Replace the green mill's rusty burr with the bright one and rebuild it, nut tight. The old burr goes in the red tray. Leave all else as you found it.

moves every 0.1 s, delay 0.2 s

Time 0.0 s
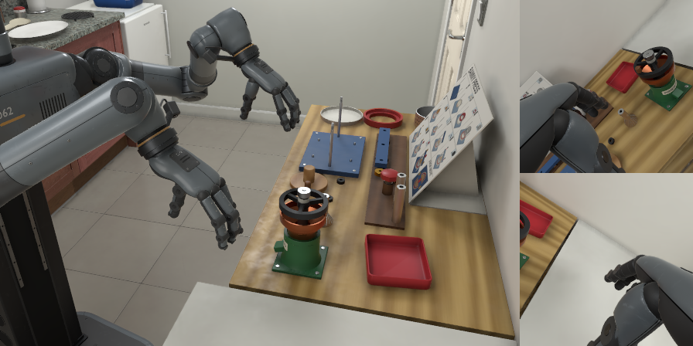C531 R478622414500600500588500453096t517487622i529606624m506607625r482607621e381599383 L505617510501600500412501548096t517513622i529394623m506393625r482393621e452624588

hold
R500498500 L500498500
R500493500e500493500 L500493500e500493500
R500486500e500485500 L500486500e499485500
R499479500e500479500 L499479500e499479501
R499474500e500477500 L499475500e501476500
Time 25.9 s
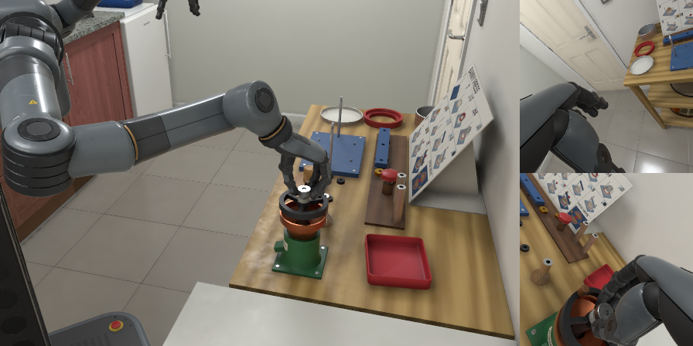C531 R523633456500600499598500517022t517527624i525564625m506566624r486558621e425583399 L440584634501600500411501454096t517513622i529394623m506393625r482393621e345591633

Rm500499500
Rm500499500
Rt500506499i500495499m500498500
Rt500507498i499494498
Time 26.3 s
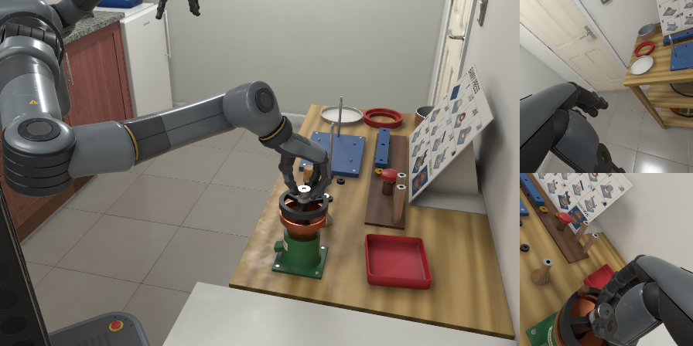C531 R523633456500600499598500517019t517529623i525563625m506566624r486559621e425583399 L440584634501600500411501454096t517513622i529394623m506393625r482393621e345591633

Rt501508498i499493498
Rm500498499
hold
R500497500
R500495500
R500495501
Rt501510498m500497499 L499500500
Rt501512497i499493498
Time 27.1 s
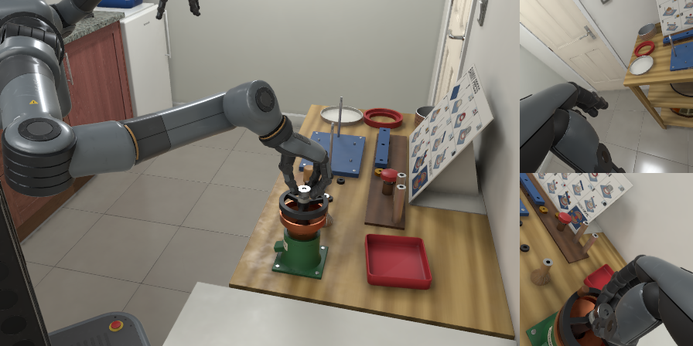C531 R523633456500600499598500517019t517529623i525562625m506566624r486559621e425582399 L440584634501600500411501454096t517513622i529394623m506393625r482393621e345591633

hold
Rt501512497i499492498m500496499r500499500
R500500500
R500503500
hold
Rt501511497i500494498m500497499
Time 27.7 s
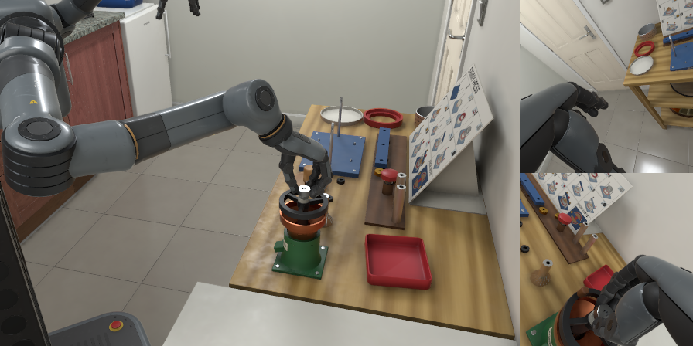C531 R523633456500600499598500517018t517529623i525562625m506565624r486558621e425582399 L440584634501600500411501454096t517513622i529394623m506393625r482393621e345591633

Rt501509498i500495498m500498499
hold
Rt501508498i500496499
Rt500503500i500498500m500499500
R500501499t500499500i500500501m500500501r500501500
Rt500499500i500501500m500501500r500502500
Rt500498500i500502500m500502500r500503500
Rt500498500i500502500m500503500r500503500
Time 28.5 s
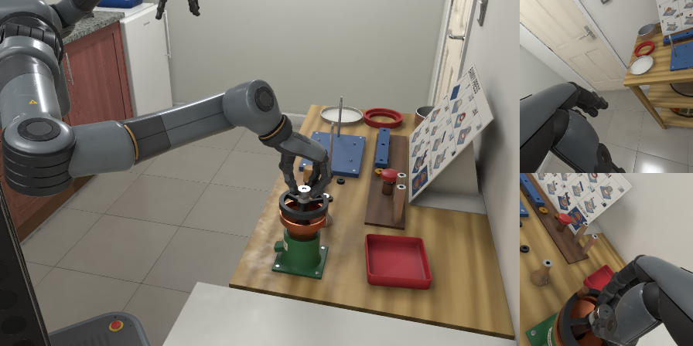C531 R523633456501600499598499517020t516528624i525563625m506566625r486559621e425583399 L440584634501600500411501454096t517513622i529394623m506393625r482393621e345591633

Rt500494500i501507500m500506500r499507500
Rt500492500i501511500m500508500r499511500
R501500500m500506500r499511500
R511503496r499509500
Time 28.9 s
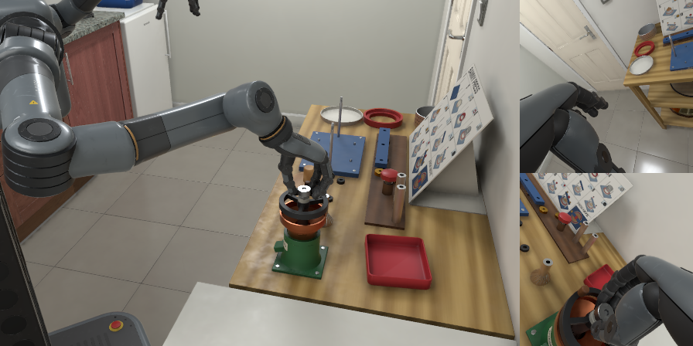C531 R523633456500600499598500517029t516524624i525568625m506571624r486565621e425583399 L440584634501600500411501454096t517513622i529394623m506393625r482393621e345591633

R520505491501500500500
R520504492r500502500
R515501495
R512500500t502506499
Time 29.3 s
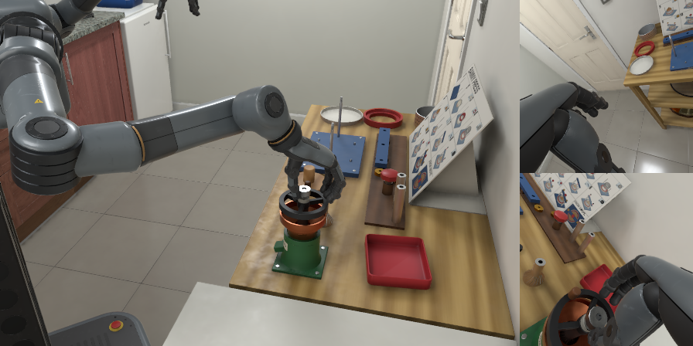C531 R528635454500600500598500517044t516514624i526575625m506575624r485575621e428583400 L439584634501600500411501454096t517513622i529394623m506393625r482393621e345591633

R510499505
R507499509t503505500
R504499513t504503500
R500500515 L499500501
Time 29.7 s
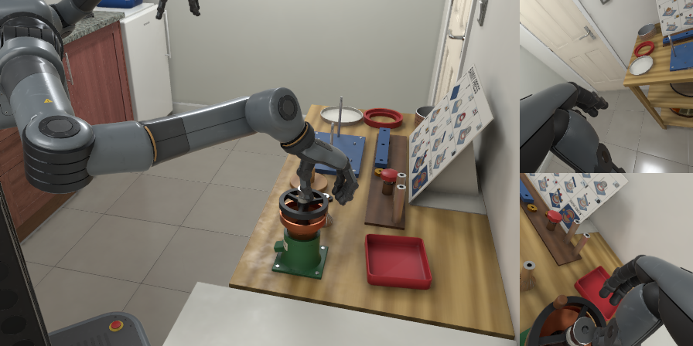C531 R533635453500600500598500518039t515519623i526575625m506575624r485575621e431583401 L440584634501600501411501454096t517513622i529394623m506393625r482393621e345591633

R495501515t505498501
R490502512t505494501
R487502507500501500500t503491502 L499500500
R487502502t500490501
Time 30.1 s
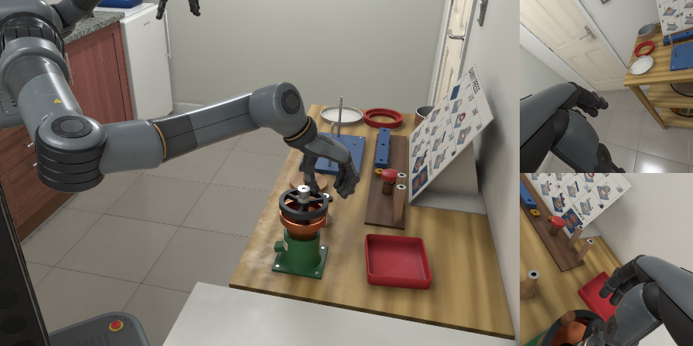C531 R534634459500600500598500518032t518527622i526575625m506575624r485575621e434584403 L440584634501600500411501454096t517513622i529394623m506393625r482393621e345591633

R488501497t498490501
R490501493t497493500
R493501489t496496500e491494494
R497501488t495500500
